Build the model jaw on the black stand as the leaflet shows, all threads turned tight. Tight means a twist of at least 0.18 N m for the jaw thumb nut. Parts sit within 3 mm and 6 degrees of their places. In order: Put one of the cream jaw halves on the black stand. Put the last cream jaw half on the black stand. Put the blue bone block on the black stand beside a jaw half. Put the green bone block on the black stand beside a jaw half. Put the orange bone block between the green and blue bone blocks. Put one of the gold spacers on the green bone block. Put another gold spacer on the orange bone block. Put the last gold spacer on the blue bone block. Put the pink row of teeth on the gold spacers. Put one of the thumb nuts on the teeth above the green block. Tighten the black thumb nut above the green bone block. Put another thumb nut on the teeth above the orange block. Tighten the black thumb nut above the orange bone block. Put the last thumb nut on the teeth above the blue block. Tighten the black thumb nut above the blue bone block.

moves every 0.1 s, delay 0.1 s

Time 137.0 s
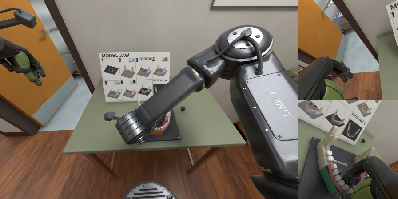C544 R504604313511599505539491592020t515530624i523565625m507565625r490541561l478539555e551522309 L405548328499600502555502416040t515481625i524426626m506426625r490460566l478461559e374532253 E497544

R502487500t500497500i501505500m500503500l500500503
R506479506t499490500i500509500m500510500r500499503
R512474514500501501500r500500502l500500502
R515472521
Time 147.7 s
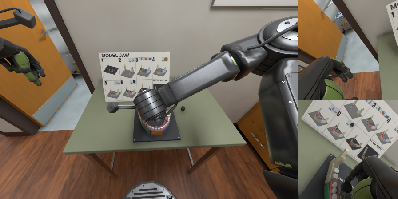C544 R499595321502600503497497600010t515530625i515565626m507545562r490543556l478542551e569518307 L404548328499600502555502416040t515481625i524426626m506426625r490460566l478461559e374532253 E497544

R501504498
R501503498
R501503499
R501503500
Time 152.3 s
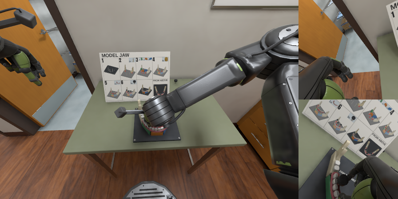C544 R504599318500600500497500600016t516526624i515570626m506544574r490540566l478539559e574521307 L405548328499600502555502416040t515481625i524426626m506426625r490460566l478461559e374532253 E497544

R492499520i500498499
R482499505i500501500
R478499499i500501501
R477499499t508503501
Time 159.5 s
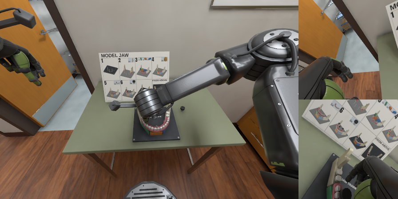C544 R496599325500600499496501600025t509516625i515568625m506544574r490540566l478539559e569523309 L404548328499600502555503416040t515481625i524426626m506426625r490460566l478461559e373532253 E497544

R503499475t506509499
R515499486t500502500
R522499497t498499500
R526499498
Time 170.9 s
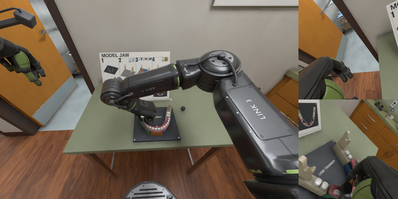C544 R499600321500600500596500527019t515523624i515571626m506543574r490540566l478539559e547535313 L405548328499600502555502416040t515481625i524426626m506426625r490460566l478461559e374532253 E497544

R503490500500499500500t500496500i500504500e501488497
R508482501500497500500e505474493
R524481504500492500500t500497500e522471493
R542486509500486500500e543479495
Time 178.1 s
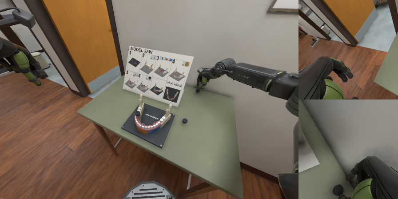C544 R588607392500600499496501600019t515523624i515570625m506543573r490540566l478539559e609545295 L404548328499600502555502416040t515481625i524426626m506426625r490460566l478461559e373532253 E497544

R500518499i499504501r500500501
R500513499
R500507498
hold
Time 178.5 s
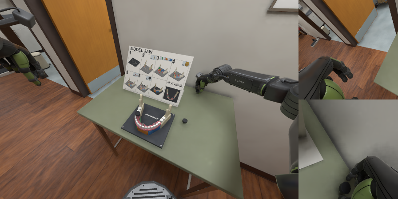C544 R588615391499600499496501600021t515522625i515571626m506543574r490540566l479539559e608548296 L404548328499600502555502416040t515481625i524426626m506426625r490460566l478461559e373532253 E497544

hold
Rt500507500i500495500
hold
Rt500507500i500494500
Rt500506500i500494500
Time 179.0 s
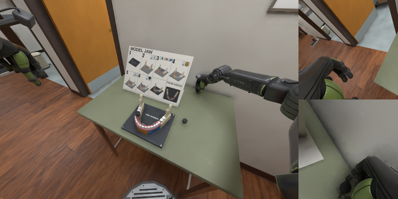C544 R588615391499600499496501600017t515524625i515570626m506543574r490540566l479539559e609549296 L404548328499600502555502416040t515481625i524426626m506426625r490460566l478461559e373532253 E497544

Rt500505500i500494500
Rt500504499i500496499
Rt501509497i502491497m500500497r500500498l500501498
Rt501515495i502486495r500500497l500500497
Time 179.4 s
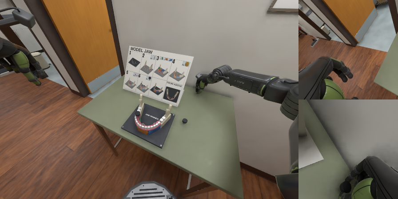C544 R588615391499600499496501600011t515528625i515566626m506543574r490540566l479539559e609549296 L404548328499600502555502416040t515481625i524426626m506426625r490460566l478461559e373532253 E497544

Rm500500497
Rt501516496i502485496m500500497r500500497l501500497
Rt501515496m500500497r500500497
Rm500500497l501501498
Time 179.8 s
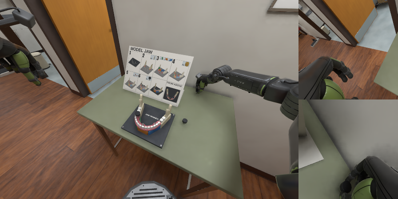C544 R588615391499600499496501600010t515529624i515565625m506544571r490540563l479539556e608549296 L404548328499600502555502416040t515481625i524426626m506426625r490460566l478461559e373532253 E497544

Rm500500497r500500497l500500498
hold
Rm500500497r500501497l500500498
hold
Rm500500497r500501498l500501498
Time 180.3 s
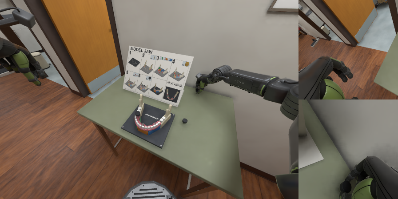C544 R588615391499600499496501600010t515530625i516565626m506544566r490541558l479540553e608549296 L404548328499600502555502416040t515481625i524426626m506426625r490460566l478461559e373532253 E497544

hold
hold
R500489499t502515495m500501499r499501499l500501499
R499479497
R493470487
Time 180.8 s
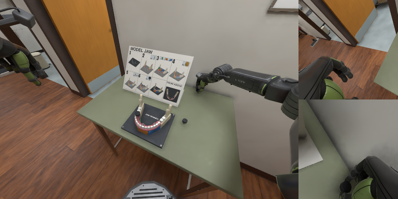C544 R588613391499600499496501600010t515530624i516565626m506544563r490542557l478541551e609548296 L404548328499600502555502416040t515481625i524426626m506426625r490460566l478461559e373532253 E497544

R486468474e514478483
R477474460
R469483448
R466489444500500500500
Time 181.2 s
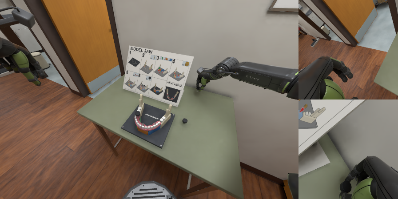C544 R580601379500600500496500600010t515530624i516565626m506545563r490542556l478541551e615540288 L404548327499600502555502416040t515481625i524426626m506426625r490460566l478461559e373532253 E497544

R466490443
R466490443
R466489443
R466489444e504493491
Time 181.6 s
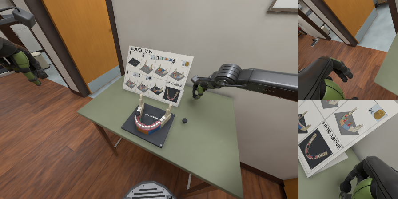C544 R565597354500600501496499600010t515530624i516565626m506545563r490542556l478541551e622538279 L404548328499600502555502416040t515481625i524426626m506426625r490460566l478461559e373532253 E497544

R465489444500499500500e499489496
R460489446
R456490451
R450489458
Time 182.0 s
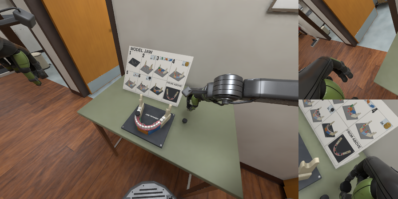C544 R549592332500600502496498600010t515530624i516565626m506545563r490542556l478541551e622534277 L404548328499600502555502416040t515481625i524426626m506426625r490460566l478461559e373532253 E497544

R444489465
R440489476t503514496r500501499e442468542
R436490484e432470540
R435489490e429476533
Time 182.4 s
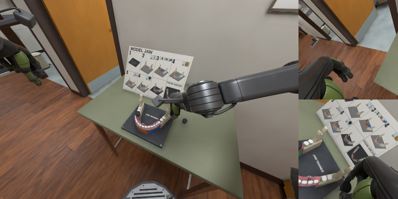C544 R525588319500600501495499600010t516530624i516565626m506545563r490542556l478541551e604522292 L404548328498600502555502416040t515481625i524426626m506426625r490460566l478461559e373532253 E497544

R437491493e431485525
R446501495e440494519
R459512495
R479518497501500501500
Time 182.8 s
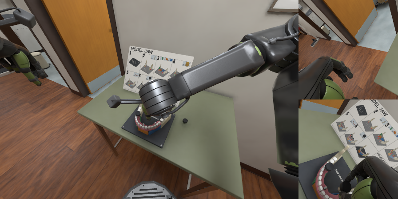C544 R500587317501600500496500600010t516530624i516565626m506545563r490543556l478541551e576515304 L404548328499600502555502416040t515481625i524426626m506426625r490460566l478461559e374532253 E497544

R494517499
R501510499
hold
hold
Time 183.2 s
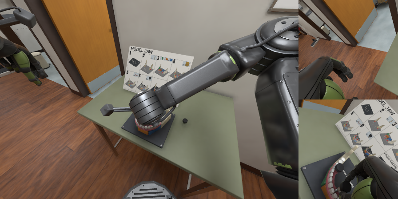C544 R496593316500600501496499600010t516530624i516565626m506545563r490543556l478541551e567518307 L405548328499600502555502416040t515481625i524426626m506426625r490460566l478461559e374532253 E497544

R500499499
hold
R501500500501500500500
R501501500502500500500
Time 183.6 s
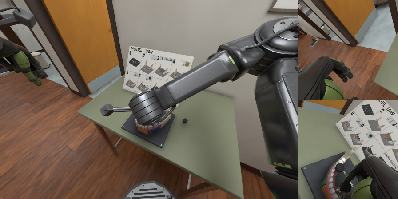C544 R496593316500600502496498600010t516530624i516565626m506545563r490543556l478541551e567518307 L404548328499600502555502416040t515481625i524426626m506426625r490460566l478461559e374532253 E497544

R501502500
R501503499t500514496i502485495
R501503499
R501504499
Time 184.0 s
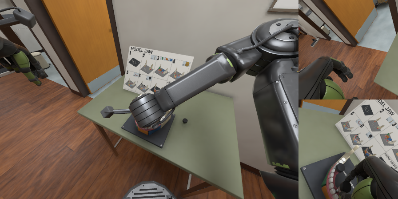C544 R496594317500600503496497600010t516530624i516565626m506545563r490543556l478541551e566519307 L404548328499600502555502416040t515481625i524426626m506426625r490460566l478461559e374532253 E497544

R501504499
R501504499
R501503499
R501503499
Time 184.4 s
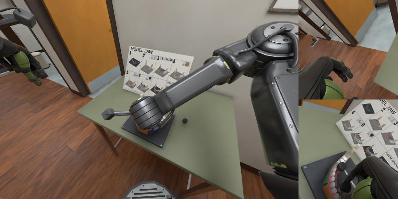C544 R496596317500600503496497600010t515529624i516565625m506545563r490543556l478541551e566520308 L404548328499600502555502416040t515481625i524426626m506426625r490460566l478461559e374532253 E497544

R502504499
R501499499
hold
hold
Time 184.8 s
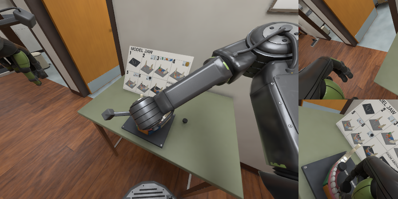C544 R495596317500600503496497600011t515529624i516564625m506545563r490543556l478541551e566520308 L404548328499600502555502416040t515481625i524426626m506426625r490460566l478461559e374532253 E497544

hold
R502499499
hold
hold
